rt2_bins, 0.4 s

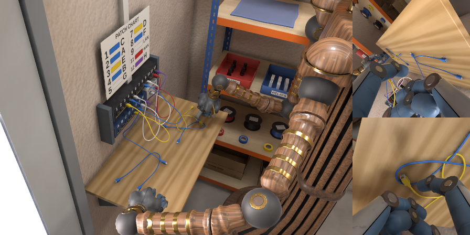R 530 -127 64, 25 -9 -96, 90 -34 27, 0, tips 0 21 148, 27 0 179, 0 -24 105, -27 0 179. L 553 517 156, 3 -82 -57, -1 57 -82, 0, tips 0 -21 146, 20 0 179, 0 25 104, -20 -1 179. Base. Camera 266 1226 1254, 22 -72 -66, -94 -34 5

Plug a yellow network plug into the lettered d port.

0 161 134 125 125 125 80 255 128 128 129 128 128 128 128 128 128 128 128 128 128 128 128 128 128 128 255 128 128 130 128 128 128 128 128 128 128 128 128 128 128 128
